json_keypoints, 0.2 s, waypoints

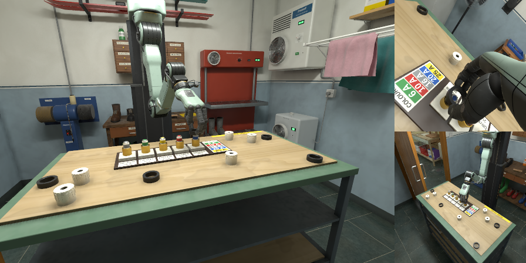R 534 108 105, -1 0 -100, 97 24 -1, 42, tips 20 25 149, 31 86 150, 8 87 150, -13 52 67. Base. Camera 1236 -121 300, -91 31 -27, 32 95 -2
{"arm": {"points": [534.6, 108.4, 225.1, 503.5, 100.7, 105.3, 564.0, 115.4, 104.9], "thumb": [19.9, 24.9, 148.6], "index": [30.6, 85.8, 149.8], "middle": [8.3, 86.6, 149.5], "ring": [-13.3, 51.8, 67.1]}, "base": [0.0, 0.0, 0.000]}

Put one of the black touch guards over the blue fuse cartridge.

{"arm": {"points": [534.5, 109.0, 205.2, 510.9, 103.2, 85.3, 556.9, 114.3, 85.1], "thumb": [20.6, 37.1, 146.3], "index": [29.8, 80.0, 148.7], "middle": [8.3, 80.7, 147.9], "ring": [-13.3, 51.9, 67.0]}, "base": [-0.1, 0.0, 0.000]}
